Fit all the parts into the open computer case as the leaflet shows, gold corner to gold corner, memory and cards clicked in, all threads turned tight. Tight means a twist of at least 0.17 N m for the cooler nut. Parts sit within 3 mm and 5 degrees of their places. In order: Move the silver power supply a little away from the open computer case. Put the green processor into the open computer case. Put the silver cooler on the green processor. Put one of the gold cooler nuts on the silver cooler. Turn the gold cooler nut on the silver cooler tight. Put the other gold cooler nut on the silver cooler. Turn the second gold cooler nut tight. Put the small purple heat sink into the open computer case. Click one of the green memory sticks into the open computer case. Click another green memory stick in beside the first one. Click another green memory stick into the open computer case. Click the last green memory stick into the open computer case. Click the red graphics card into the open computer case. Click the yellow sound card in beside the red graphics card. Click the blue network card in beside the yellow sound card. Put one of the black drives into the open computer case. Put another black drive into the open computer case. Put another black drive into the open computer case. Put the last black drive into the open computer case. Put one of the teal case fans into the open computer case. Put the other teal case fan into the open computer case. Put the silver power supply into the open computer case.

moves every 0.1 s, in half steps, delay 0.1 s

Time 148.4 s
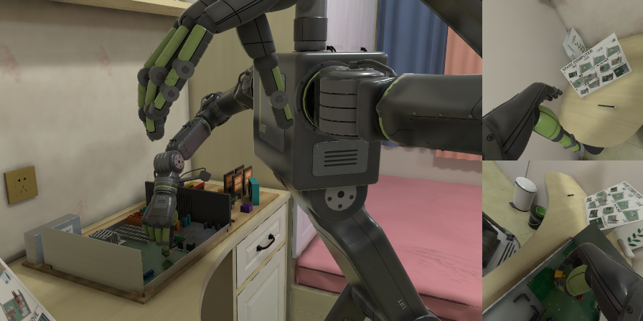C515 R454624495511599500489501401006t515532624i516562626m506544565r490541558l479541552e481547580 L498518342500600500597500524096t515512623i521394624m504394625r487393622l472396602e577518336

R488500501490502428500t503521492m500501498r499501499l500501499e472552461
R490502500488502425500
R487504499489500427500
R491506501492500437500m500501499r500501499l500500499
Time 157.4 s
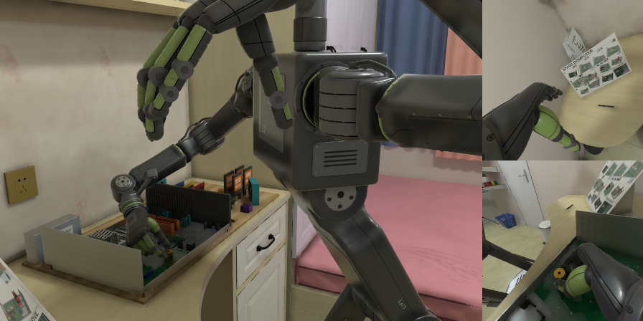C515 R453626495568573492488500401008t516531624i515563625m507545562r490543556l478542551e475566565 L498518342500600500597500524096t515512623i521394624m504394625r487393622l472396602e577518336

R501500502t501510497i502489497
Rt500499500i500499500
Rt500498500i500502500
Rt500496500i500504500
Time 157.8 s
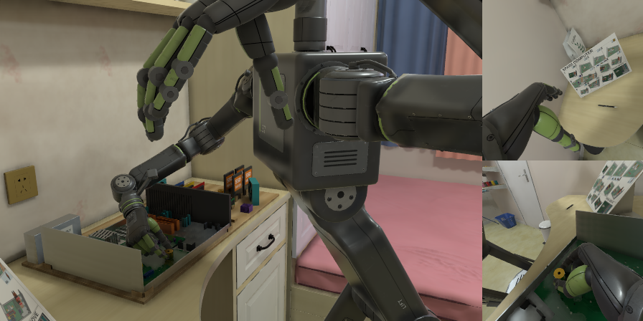C515 R453627495568573492488500401010t516529624i515564625m507545562r490543556l478542551e475566565 L498518342500600500597500524096t515512623i521394624m504394625r487393622l472396602e577518336

Rt500493500i500508500m500500502r500499502l500499501
Rt499493500i500507500m500498507r500497503l501497503
Rt499496500m499499508r500498506l500499504
Ri500501500m499499507r500499504l500499503
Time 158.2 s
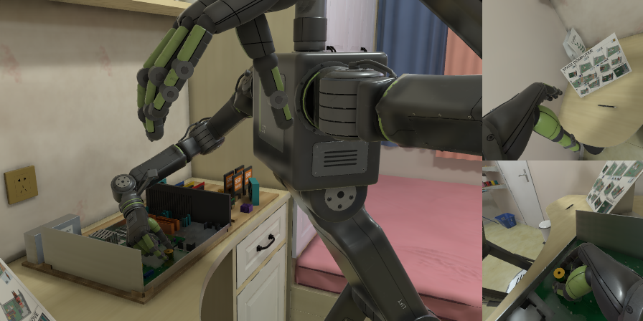C515 R453627495568573492488500401020t516522624i515571625m507544567r490541558l478540553e475566565 L498518342500600500597500524096t515512623i521394624m504394625r487393622l472396602e577518336

Rm500500505l500501504
R500498500m500500502r500500502l501499504
Rm500500502r500500502l501499504
R500496500m500500502r500500502
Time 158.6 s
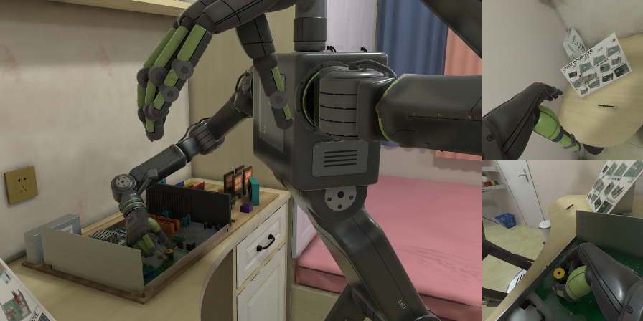C515 R453627495568573492488500401021t515522624i515572625m506543572r490540562l478539558e475566565 L498518342500600500597500524096t515512623i521394624m504394625r487393622l472396602e577518336

R504496502506510515500r500500502
R507496503516528540500r500500502
R511494502521536549500r500500502
R512492499517530544500
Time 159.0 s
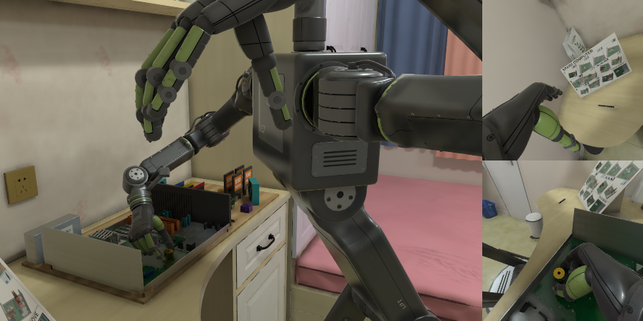C515 R454627495548587491471506404021t515522624i515572625m506543574r490540565l479539559e481558575 L498518342500600500597500524096t515512623i521394624m504394625r487393622l472396602e577518336

R510494500514524537500e520452535
R507496500512524533500e516460526
R506496498512524533500
R508498497512522531500e528502512
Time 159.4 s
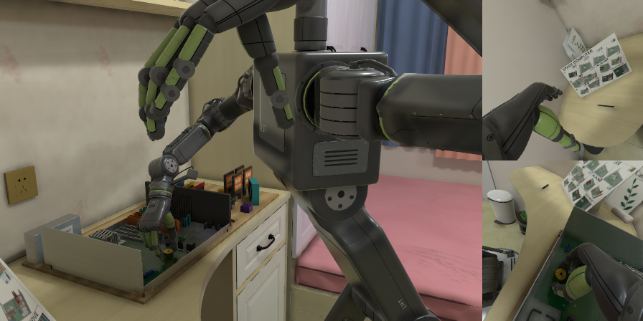C515 R455626495522597494453505412021t515522624i515572625m506543574r490540566l479539559e486550582 L498518342500600500597500524096t515512623i521394624m504394625r487393622l472396602e578518336

R506498498512522531500e539524506
R504498499512520531500e546536502
R500498500508514521500
hold
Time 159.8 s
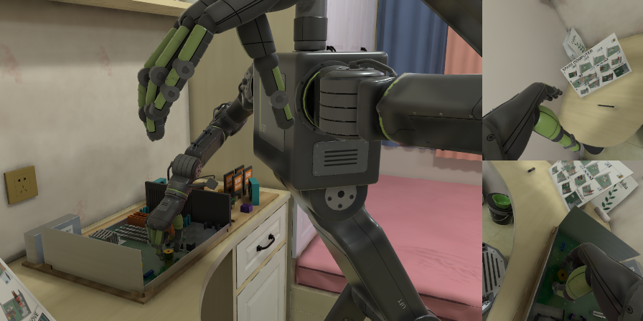C515 R455626494502600499442501419021t515522624i515572625m506543574r490540566l479539559e493554582 L498518342500600500597500524096t515512623i521394624m504394625r487393622l472396602e578518336

R497500502
hold
hold
hold
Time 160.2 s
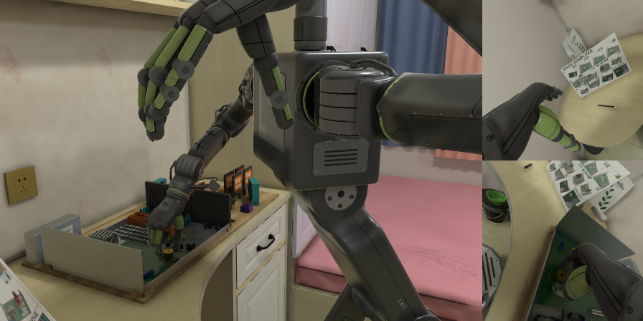C515 R455626494501600500440501420021t515522624i515572625m506543574r490540566l479539559e494555582 L498518342500600500597500524096t515512623i521394624m504394625r487393622l472396602e578518336

R502500503t500505500i500495500
R502498506497500500500
Ri500495500
Rt500504500i500495500
R500500500t500504500i500495500
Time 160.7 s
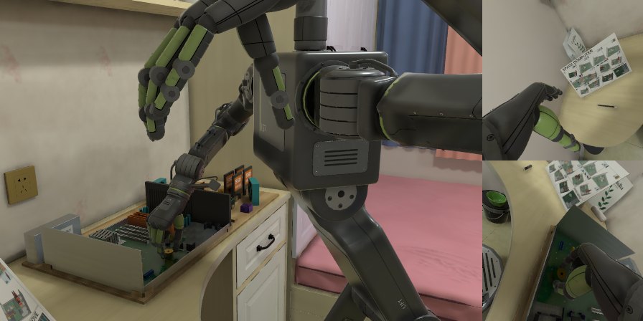C515 R455626495501600499440500420014t515526624i515568626m506543574r490540566l479539559e494554583 L498518342500600500597500524096t515512623i521394624m504394625r487393622l472396602e578518336

Ri500494500
Rt500501500i500498500
Rt500508498i501491497m500500499r500500499l500500499
Rt501517495i502484494m500500497r500500497l500500497
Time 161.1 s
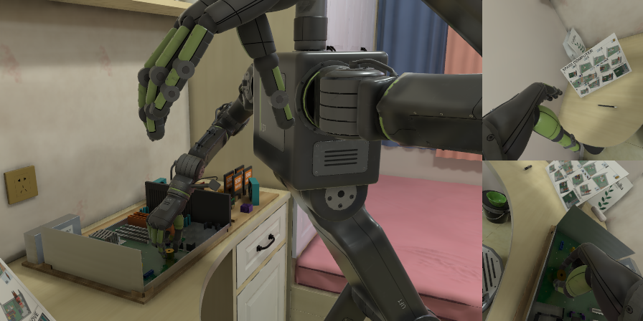C515 R455626495501600499440500420011t515528625i515564626m506543574r490540566l479539559e494554583 L498518342500600500597500524096t515512623i521394624m504394625r487393622l472396602e578518336

Rt502522493i503480492l501500497
Rm500500497r500500497
Rt503522493i504480493m500500497r500500497l501501497
R500496500m500500497
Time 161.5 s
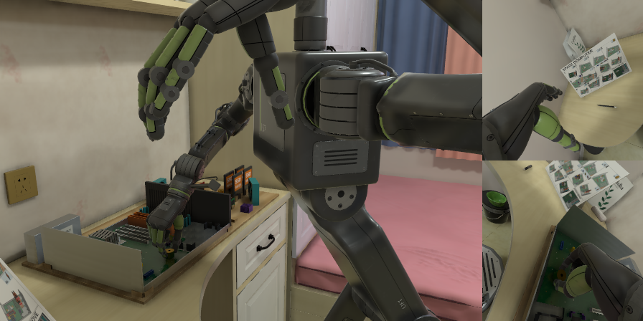C515 R455626495501600499441500420009t515529624i515562625m507543571r490540563l479539557e494554583 L498518342500600500597500524096t515512623i521394624m504394625r487393622l472396602e578518336

R500480500i503481493m500500497r500500497
R493460500500502500500t502515496i500486496m500500497r500501497l500500498
R459456495500518500500m500500497l500500498
R426458489500534500500t502512497i501489497m500500497r500501497l500501498
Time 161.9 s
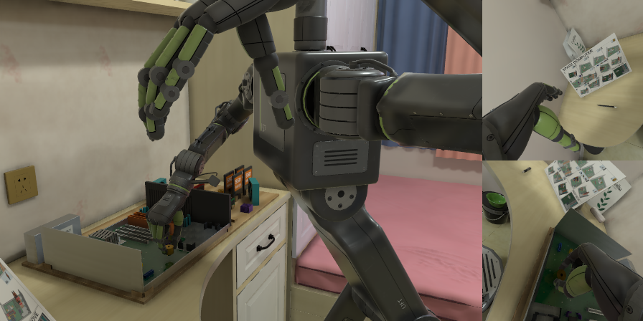C515 R455621495501600499440500420009t515530624i515562625m507543568r490540559l479540554e494552583 L498518342500600500597500524096t515512623i521394624m504394625r487393622l472396602e578518336

R406460486500544500500t502511497i501490497m500500497
R397462487500548500500t502513496i502487496r499501498l500501499
R395466487500550500500t502515496i502485495m500501498l500501499
R395472484500550500500t503517495i503483494r499502499
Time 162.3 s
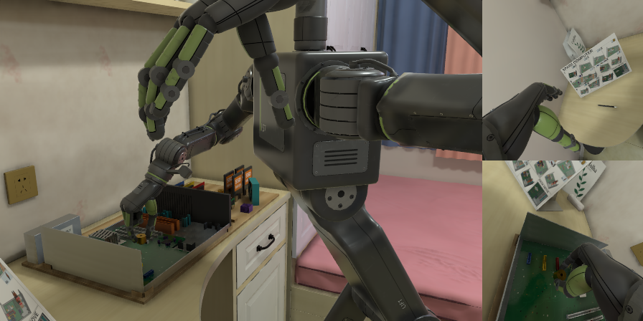C515 R436613492501600499418500442009t515529624i515563626m507543564r490542557l479541552e487562576 L498518342500600500597500524096t515512623i521394624m504394625r487393622l472396602e578518336

R397486483501550502500t503519494i503481493m500501499
R401500485501548502500t503521493i503480492
R421522490501538502500
R447538494501526502500
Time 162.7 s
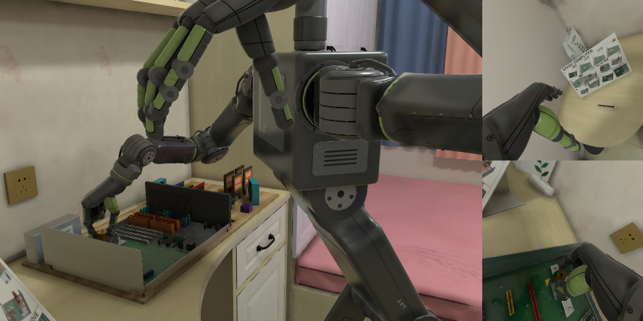C515 R410611488501600499402500480009t515530624i515562625m507545563r490543556l478542551e475575556 L498518342500600500597500524096t515512623i521394624m504394625r487393622l472396602e578518336

R474536499500512503500
R494526502500504503500
R502514503t503518494i503484494
Rt502512497i502490497
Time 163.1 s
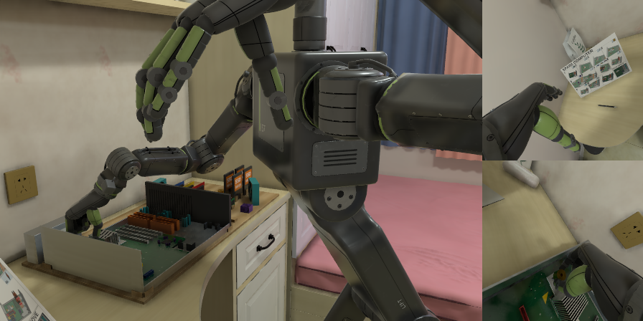C515 R405617487500600499401500489009t515530624i515562625m507545563r490543556l478542551e475577552 L498518342500600500597500524096t515512623i521394624m504394625r487393622l472396602e578518336

R501500502t501509498i501492498
hold
hold
hold
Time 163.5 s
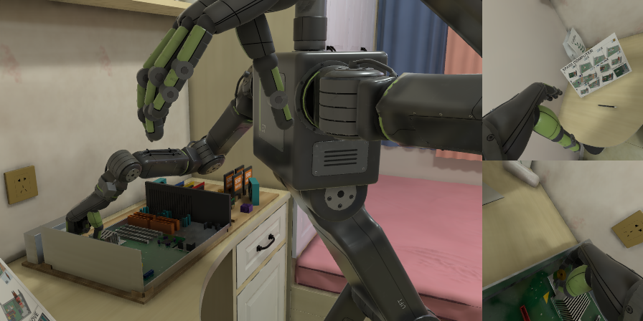C515 R405618487500600499401500489010t515529624i515563626m507545563r490543556l478542551e475578552 L498518342500600500597500524096t515512623i521394624m504394625r487393622l472396602e578518336

R501498504
hold
R502500503
R501502502
R501504502
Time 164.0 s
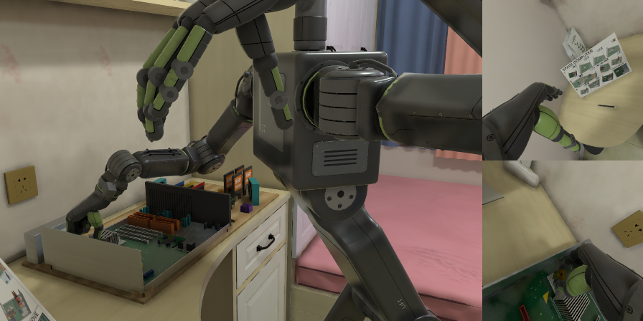C515 R405618488500600499401500489010t515529624i515563626m507545563r490543556l478542551e475577553 L498518342500600500597500524096t515512623i521394624m504394625r487393622l472396602e578518336

R501504502
R501504502
R501502502
R501502502
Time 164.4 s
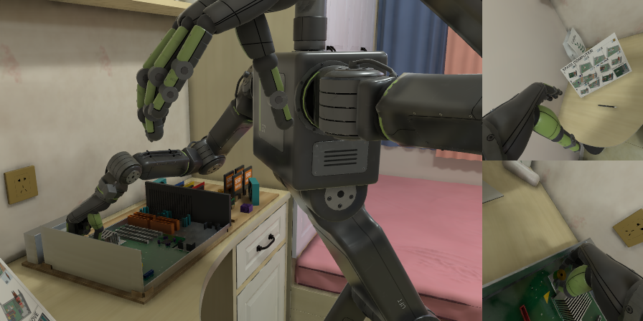C515 R405620488500600499401500489010t515529624i515563626m507545563r490543556l478542551e476578552 L498518342500600500597500524096t515512623i521394624m504394625r487393622l472396602e578518336

hold
hold
hold
R501502502
R501506502500504500500
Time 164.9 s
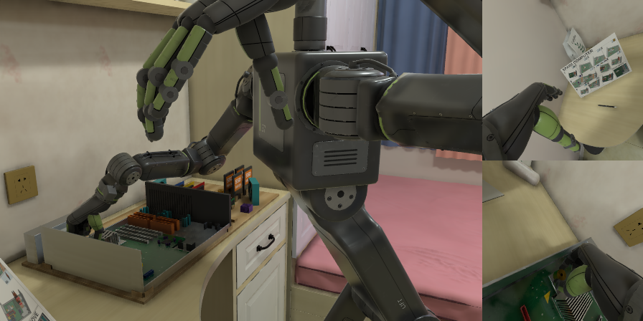C515 R405620488500600499401500489010t515529624i515563626m507545563r490543556l478542551e476578552 L498518342500600500597500524096t515512623i521394624m504394625r487393622l472396602e578518336

R501506502500526500500e498512480
R500504503500554500500
R500502503500582500500
R500502503502602499500t503512497i502489497
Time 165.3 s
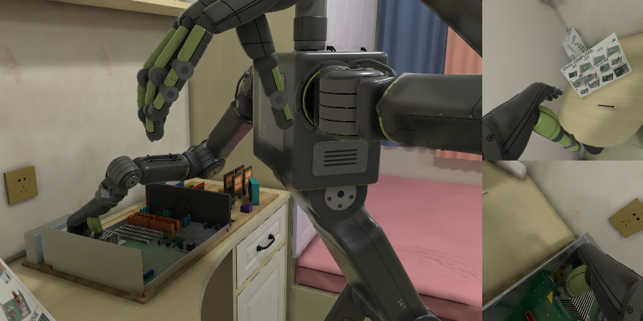C515 R405621488499600499400500509010t515529624i515563625m507545563r490543556l478542551e476581547 L498518342500600500597500524096t515512623i521394624m504394625r487393622l472396602e578518336

R500502503502610499500t503514496i502487496e480526386
R500502503503604500500t503516495i502485495
R501502502503564500500t504518494i503483494
R501502502500522500500t504520493i503481493
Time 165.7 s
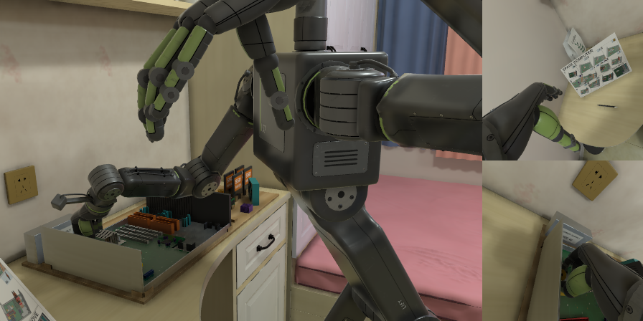C515 R405621488499600500440499580009t514530624i515563625m507545563r490543556l478542551e472587522 L498518342500600500597500524096t515512623i521394624m504394625r487393622l472396602e577518336

Rt504520493i503479492
hold
Rt503515495i503485495
Rt501505499i501495499
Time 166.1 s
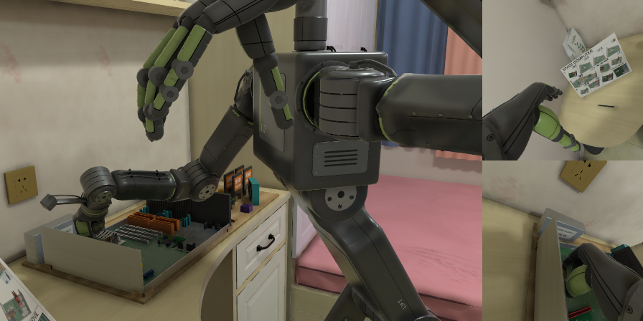C515 R405621488499600500444499583008t515530624i515563625m507545563r490543556l478542551e472587522 L498518342500600500597500524096t515512623i521394624m504394625r487393622l472396602e577518336

Rt500499500i500501500
Rt500497500i500503500
Rt500496500i500505500
hold
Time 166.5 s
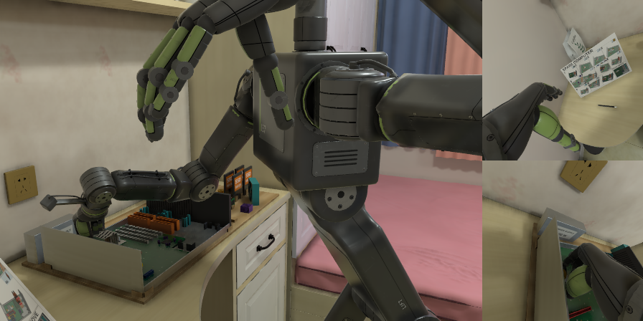C515 R405622488499600500444499583013t515527624i515566625m507545563r490543556l478542551e472587522 L498518342500600500597500524096t515512623i521394624m504394625r487393622l472396602e577518336

Rm500500502r500499501l500499501
Rm500499506r500499502l501498503
R501498502500496500500t500499500r500498506l501498505
R501498502500478500500m499500506r500499504
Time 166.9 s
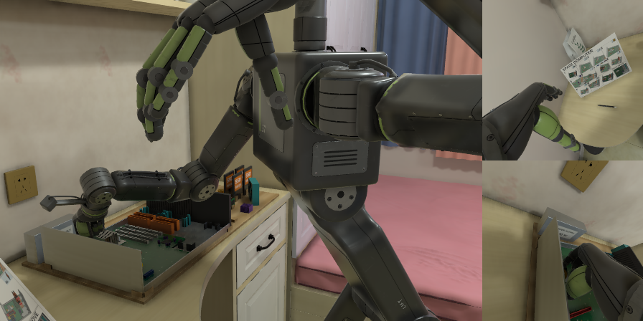C515 R405622488499600500443499582016t515526624i515569626m507544566r490542557l478540553e472587522 L498518342500600500597500524096t515512623i521394624m504394625r487393622l472396602e577518336

R503498500499458498500m499500506r501497504
R503498500499448498500m500500502r500499505l500500502
R503498500500448500500m500500502e506492557
R507498500500458500500m500500502l500500502
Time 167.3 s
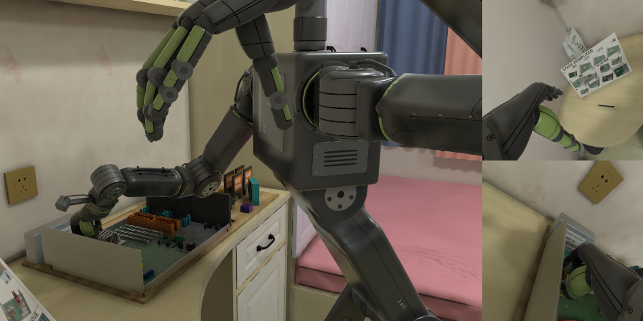C515 R405622488500600500420500560016t515525624i516569626m506544572r490539564l479539557e474587529 L498518342500600500597500524096t515512623i521394624m504394625r487393622l472396602e577518336

R514500500500470500500l500500502
R521498509498484501500m500500502
R522498524
R499500530l501500501
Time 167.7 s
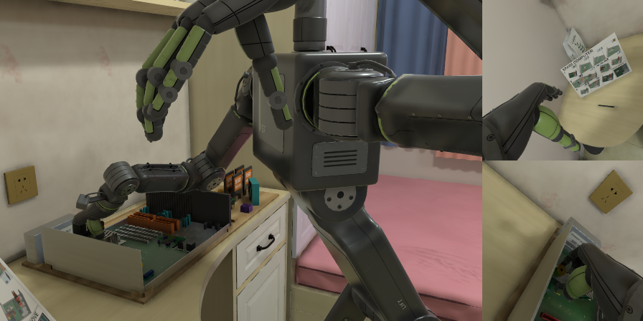C515 R408622489499600500410499544018t515525624i515573626m506543574r490540566l478539559e476586538 L498518342500600500597500524096t515512623i521394624m504394625r487393622l472396602e577518336

R469498522
R458498486
R467498450
R497498448
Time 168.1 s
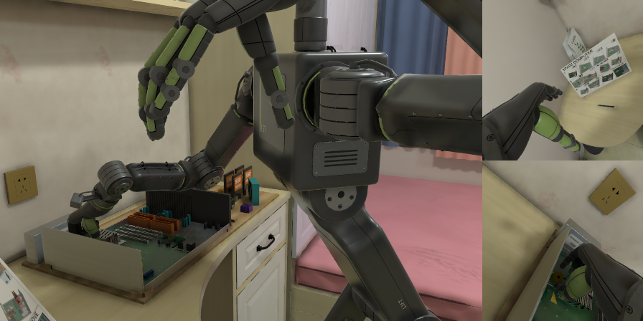C515 R402622487500600499410500544021t511520624i516569626m506543574r490540566l479539559e473585535 L498518343500600500597500524096t515512623i521394624m504394625r487393622l472396602e577518336

R529498472t505505500
R544498517t501501500e521504529
R535498556
R502500558
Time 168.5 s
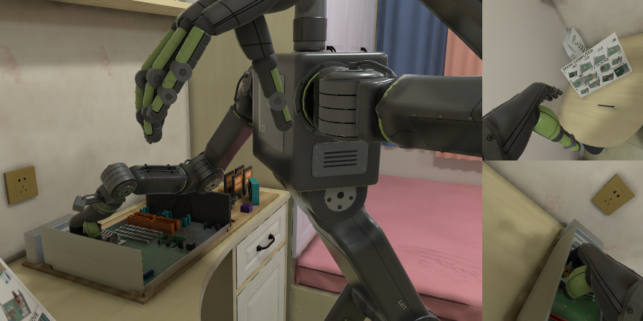C515 R407621486499600499410499544019t515525624i516574626m506543574r490540566l479539559e475586535 L498518342500600501597500524096t515512623i521394624m504394625r487393622l472396602e577518336

R474502533i499494499
R460498485i499499499
R467498447
R499496447500500500500t504502500
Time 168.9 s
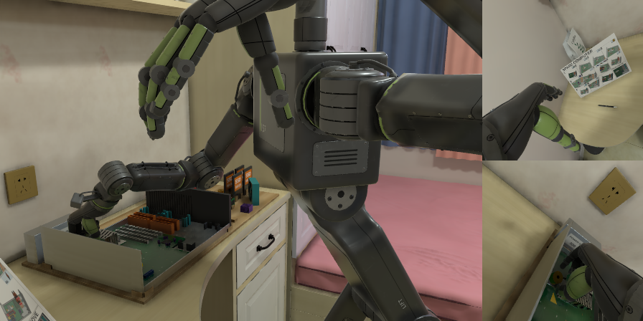C515 R402622487500600499410500544021t512520624i515569625m506543574r490540566l479539559e473585535 L498517343500600500597500524096t515512623i521394624m504394625r487393622l472396602e577518336

R529498472t504505500
R543500519t501501500
R535498556
R503500559i500499500
